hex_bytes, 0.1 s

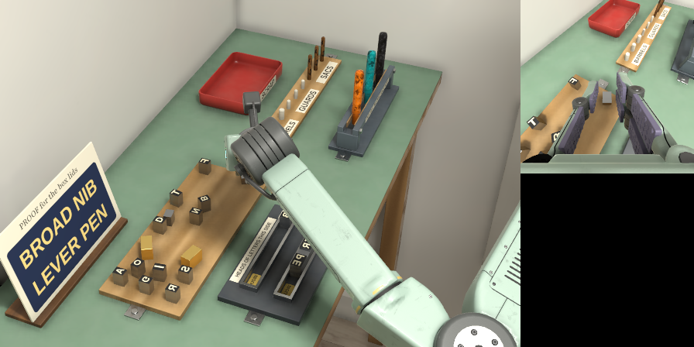R -14 802 1075, -10 60 80, 99 0 13, 25. Base. Camera 1685, 1 62 79, 100 -1 0

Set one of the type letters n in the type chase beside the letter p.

7FE7FF8117FC73F7FDCA4800800800
